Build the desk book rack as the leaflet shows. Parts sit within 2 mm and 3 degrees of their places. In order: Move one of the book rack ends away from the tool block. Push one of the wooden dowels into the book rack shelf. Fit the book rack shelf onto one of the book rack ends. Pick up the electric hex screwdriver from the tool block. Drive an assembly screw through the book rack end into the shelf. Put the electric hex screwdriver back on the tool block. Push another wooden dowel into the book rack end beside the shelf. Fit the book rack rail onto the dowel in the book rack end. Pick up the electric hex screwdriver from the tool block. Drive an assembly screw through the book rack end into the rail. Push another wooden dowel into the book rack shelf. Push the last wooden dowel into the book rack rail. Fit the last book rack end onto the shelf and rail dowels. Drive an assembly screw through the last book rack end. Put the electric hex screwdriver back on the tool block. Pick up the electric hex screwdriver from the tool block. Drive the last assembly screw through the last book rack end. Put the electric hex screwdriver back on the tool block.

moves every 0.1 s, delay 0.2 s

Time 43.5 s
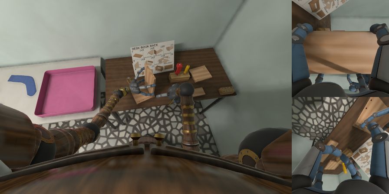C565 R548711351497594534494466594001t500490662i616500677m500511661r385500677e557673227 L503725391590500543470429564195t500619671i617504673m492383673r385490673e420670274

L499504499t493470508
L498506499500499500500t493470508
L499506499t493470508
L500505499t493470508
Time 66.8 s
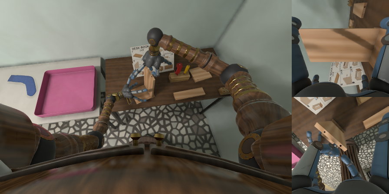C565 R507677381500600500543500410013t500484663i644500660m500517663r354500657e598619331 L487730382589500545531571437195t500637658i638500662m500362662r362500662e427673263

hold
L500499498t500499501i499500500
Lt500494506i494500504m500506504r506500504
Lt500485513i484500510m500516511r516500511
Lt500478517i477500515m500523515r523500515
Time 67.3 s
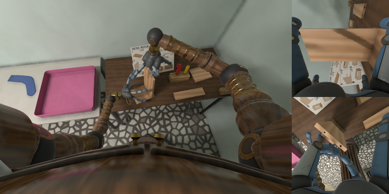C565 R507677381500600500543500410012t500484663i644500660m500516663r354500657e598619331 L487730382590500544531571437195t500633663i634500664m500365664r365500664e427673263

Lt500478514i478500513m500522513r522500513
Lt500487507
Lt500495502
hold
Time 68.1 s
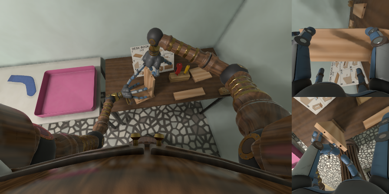C565 R507677381500600500543500410013t500484663i644500659m500516663r354500657e598619331 L487730382590500544531571437195t500609679i609500679m500391679r391500679e427673263

Rt500427515i471500517m500571515r530500518
Rt500431502i472500515m500568504r528500515
Rt500457495m500550496
hold
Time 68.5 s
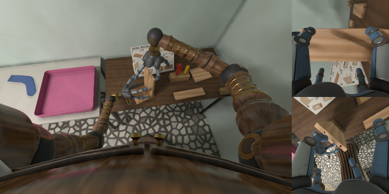C565 R507677381500600500543500410156t500409683i618500676m500584684r383500676e598619331 L487730382590500544531571437195t500609679i609500679m500390679r390500679e427673263

hold
hold
R504500497500504501500t500509500i495500500m500496500r505500500 L494496503500502501500t500495500i496500500m500505500r505500500
R510500496500508502500t500513500i490500500m500490500r510500500 L486493509500504503500t500490500i490500500m500510500r510500500
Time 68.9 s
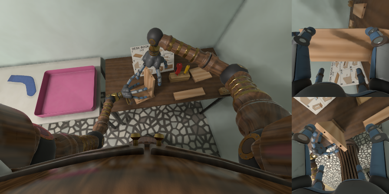C565 R508677381500600500542500409195t500391679i610500679m500609679r390500679e598619331 L486730382590500544531571437195t500609679i609500679m500391679r391500679e427673263

R518501494500514505500i489500500m500488500r511500500 L476488517499507506500t500488500i489500500m500512500r512500500
R526502491500519507500t500507499i489500499m500489499r511500499 L468484522499509509500t500491500i489500500m500511500r511500500e460486535
R531502488504521508500t500505500i489500500m500489500r511500500 L461479523499511511500t500494500i489500500m500511500r511500500
R533500486507522507500t500504500i489500500m500489500r511500500 L458476520499511513500t500495500i489500500m500511500r511500500
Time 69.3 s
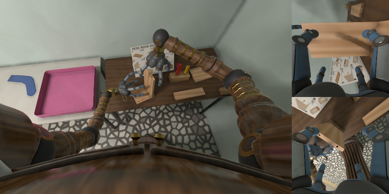C565 R515678379493600501523502403172t500404679i597500679m500595679r404500679e606625322 L477726389593508536519573434172t500596679i596500679m500404679r404500679e416669272

R529498481506523505500t500505500i488500500m500488500r512500500 L458472514500510515500t500494500i489500500m500511500r511500500
R523498477503525502500t500507500i489500500m500488500r512500500 L458469507500508517500t500493500i489500500m500511500r511500500
R517499476498525499500t500508500i489500500m500488500r512500500e505512481 L458467498500506519500t500492500i489500500m500511500r511500500e467489498
R513499476495525497500t500508500i488500500m500488500r512500500e508496497 L460467490500505521500t500492500i489500500m500511500r511500500e468491490
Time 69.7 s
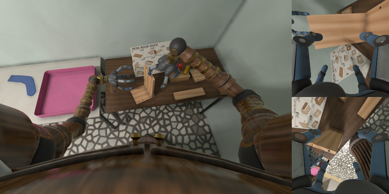C565 R527678372487598513486512402150t500411679i582500679m500581679r418500679e616637302 L458715395593530522492573432151t500588679i583500679m500418679r418500679e400662280

R512499477493525496500t500508500i488500500m500488500r512500500e512485507 L462468484500504522500t500491500i489500500m500512500r512500500e474493485
R512499478492524497500t500509500i488500500m500488500r512500500e513480511 L465468479500503522500t500491500i489500500m500512500r512500500e478495483
R511499480492522497500t500510500i488500500m500488500r512500500e513477513 L467468475499502522500t500491500i488500500m500512500r512500500e479494483
R510499482492520496500t500509500i488500500m500488500r512500500e511476515 L468469472499501523500t500491500i488500500m500512500r512500500e478492485
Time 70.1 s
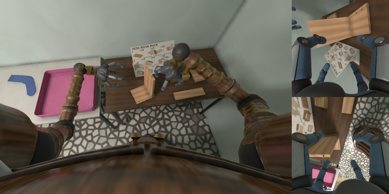C565 R534677362495599509450505414124t500422679i568500679m500566679r433500679e622633301 L440702389579559517465566433125t500577679i569500679m500432679r432500679e389660272

R508499486494515497500t500511500i488500500m500488500r512500500e510477514 L467471471498501523500t500489500i488500500m500512500r512500500e476489489
R505499491496510498500t500512500i488500500m500488500r512500500e508480512 L466472471496500522500t500488500i487500500m500512500r512500500e474486494
R502499495t500512500i488500500m500488500r512500500e504487509 L466473472495500522500t500488500i487500500m500513500r513500500e472483498
Rt500513500i488500500m500488500r512500500 L466474473495500522500t500488500i489500500m500506500r506500500e470480501
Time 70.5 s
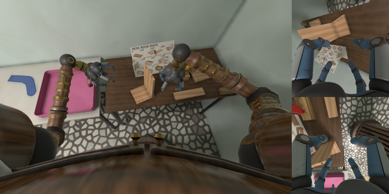C565 R537677356500600501430501429092t500439679i551500679m500550679r449500679e627624306 L422688376549586515444545430093t500561679i552500679m500449679r449500679e379657265

R501499499499500500500t500513500i487500500m500487500r512500500 L465476475494499522500t500488500i494500500m500506500r506500500
R501499499t500513500i489500500m500494500r507500500 L463476476494499521500t500488500i496500500m500504500r504500500
Rt500513500i494500500m500494500r506500500 L464478478493499519500t500497499i493500498m500508498r508500498
Rt500506499i498500499m500498499r502500499 L467481481492498518500t500489495i480500492m500521492r521500492
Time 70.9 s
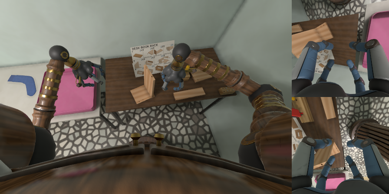C565 R537677355500600500430500429065t500453679i538500679m500538679r461500679e628623306 L406679366522597510435522427072t500548679i544500679m500456679r456500679e367648264

Rt500509496i485500494m500484494r516500494 L475485486493499514500t500499500i499500500m500501500r501500500e473471514
Rt500503500i499500500m500499500r502500500 L484490491495500509500t500491498i492500497m500508497r508500497e473470511
Rt500502501 L493495495497500504500t500502503i511500504m500489504r489500504e485481508
Rt500501502 L499498498
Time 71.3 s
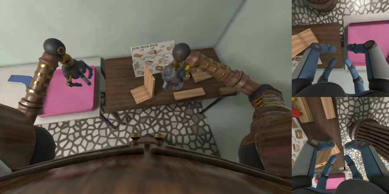C565 R537677355500600500430500429045t500464677i529500676m500529676r471500676e627623306 L394673359501600501435501424056t500541677i534500676m500466676r466500676e355636267

R501500499t500508497i488500495m500488495r512500495
Rt500501500i501500500m500501500r499500500
Li501500500
hold
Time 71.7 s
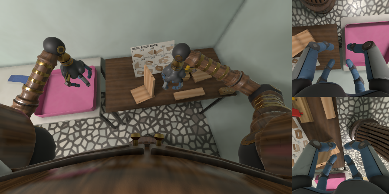C565 R537677356500600500430500429040t500468677i528500676m500528676r472500676e627623306 L393673359500600500435500424065t500543679i542500679m500458679r458500679e354635268

Ri503500501 L502500499
R502499499
L502499499
hold
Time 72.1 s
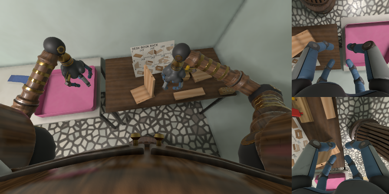C565 R537677356500600500430500429050t500465679i535500679m500534678r466500678e628623306 L394673359500600500435500424066t500543679i542500679m500457679r457500679e354635268

hold
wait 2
R499499499
R497498500501501501500
R494497501501502502500
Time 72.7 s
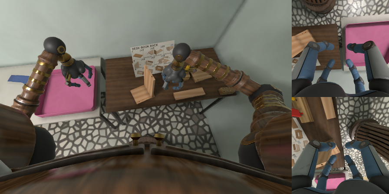C565 R537677356500600500430500429050t500465679i535500679m500534679r466500678e627623307 L394673359500600500435500424066t500543679i542500679m500457679r457500679e354635268

R492496502501502503500
R490496503501503504500
R487495504501504504500e491509501
R484493505502505505500e489510502
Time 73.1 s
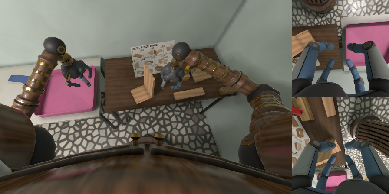C565 R533676357496600501427498431050t500465679i535500679m500534679r466500678e626625307 L394673359500600500435500424066t500543679i542500679m500457679r457500679e354635268

R482492505502505505500e488510503
R481491506502506506500e487511502
R479490506502507507500e486512501
R478489506501508508500e485513500
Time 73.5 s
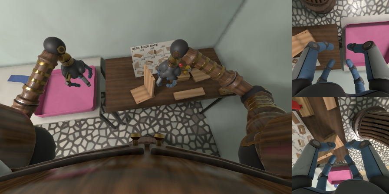C565 R525672360489599504422493437050t500465679i535500679m500534679r466500678e621629307 L394673359500600500435500424066t500543679i542500679m500457679r457500679e354635268

R477488507501508509500e484514500
R476488507501509510500e482515499
R475487507500510510500e481516498
R475486508500511510500e479517498
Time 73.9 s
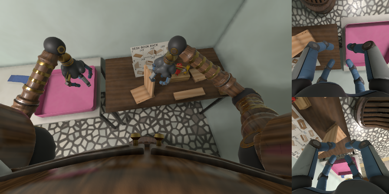C565 R514667364476597507416483448050t500465679i535500679m500534679r466500678e614635307 L394673359500600500435500424066t500543679i542500679m500457679r457500679e355635268

R476486508500512511500e479518496
R476485507499512512500e478518495
R477485507498513512500e477518494
R478486507497514512500e476519492
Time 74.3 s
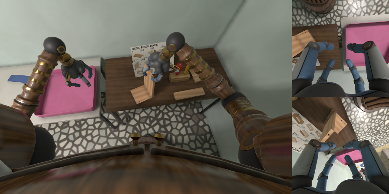C565 R502661368462592511412469464050t500465679i535500679m500534679r466500678e604643306 L394673359500600500435500424066t500543679i542500679m500457679r457500679e355635268

R480487507496514513500e475519490
R481487506495515514500e475519488
R483489506494515514500e474519487
R486491506493516513500e473518485
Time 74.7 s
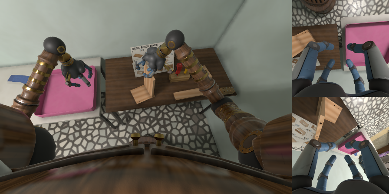C565 R491655372448584515415450486050t500465679i535500679m500535679r466500678e593651302 L394673359500600500435500424066t500543679i542500679m500457679r457500679e355635268

R488493505491517513500e473518483
R490496504490516513500e473518482
R493499504490517513500e474517480
R495502504489518513500e475516477
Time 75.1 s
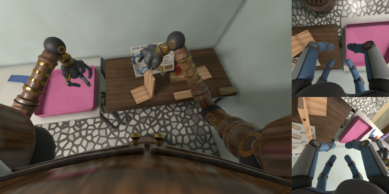C565 R485651375436575517426434515050t500465679i535500679m500535679r466500678e581659295 L394673359500600500435500424066t500543679i542500679m500457679r457500679e355635268

R498506503487518513500e475515476
R500510501486517512500e476514475
R501512500486517511500e477513473
R500511498488517510500e477512472
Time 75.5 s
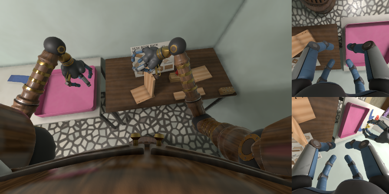C565 R483654377428566521448428547050t500465679i535500679m500535679r466500678e570666284 L394673359500600500435500424066t500543679i542500679m500457679r457500679e355635268

R497507495491514509500e479510474
R496503493494512508500e482508476
R497504492495511506500e485506477
R499506492495511505500e487505476
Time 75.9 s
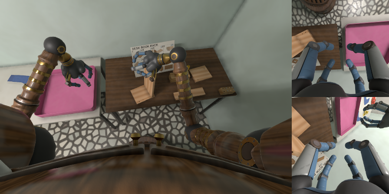C565 R482657376425559528471432567050t500465679i535500679m500535679r466500678e561671272 L394673359500600500435500424066t500543679i542500679m500457679r457500679e355635268

R500507491495511505500e488505474
R499508489495512506500
R499509488495513506500
R501510487495514506500
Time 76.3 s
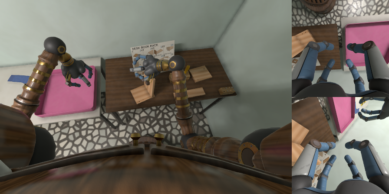C565 R481661373425556536489436576050t500465679i535500679m500535679r466500678e556673259 L394673359500600500435500424066t500543679i542500679m500457679r457500679e355635269

R504511486496513505500e498503465
R507511486497513505500e502501467
R510512485497513504500e506500465
R513512485497512503500e508499467
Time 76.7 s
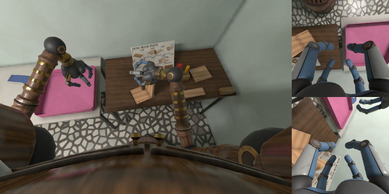C565 R482665368430553547510441580050t500465679i535500679m500535679r466500678e555674244 L394673360500600500435500424066t500543679i542500679m500457679r457500679e355635269

R515510486497512503500e509498470
R517510486498511502500e512497471
R519509487499510502500e514496472
R520508487500509501500e515495474
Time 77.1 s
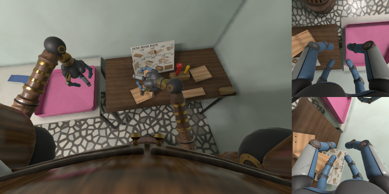C565 R488670363437552557527446580050t500465679i535500679m500535679r466500678e559673229 L394673360500600500435500424066t500543679i542500679m500457679r457500679e355635269

R521506487500509501500e517494476
R522505488500509501500e518494478
R522503489501507500500e519494481
R521502490502506500500e520493483
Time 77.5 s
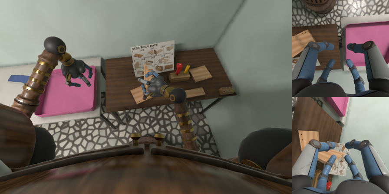C565 R498673358445552565539447575050t500465679i535500679m500535679r466500678e567671218 L394673360500600500435500424066t500543679i542500679m500457679r457500679e355635269

R521500491502506500500e520492484
R521498492502506499500e520492486
R520497492502505499500e520492488
R519496493503504500500e519493489
